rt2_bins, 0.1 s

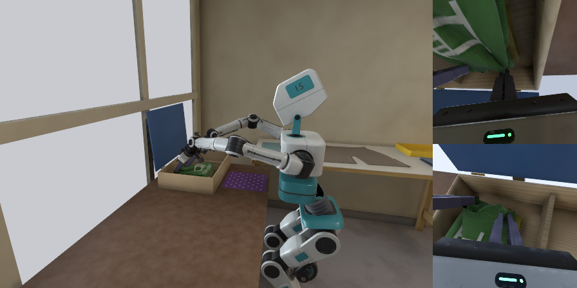R 718 -55 83, 55 34 -76, 20 -94 -28, 11. L 743 65 92, 57 -26 -78, 15 97 -21, 2. Base. Camera 173 1303 631, 24 -93 -27, -97 -25 0

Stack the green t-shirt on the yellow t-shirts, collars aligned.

0 128 128 128 128 128 128 233 128 128 128 128 128 128 255 128 128 128
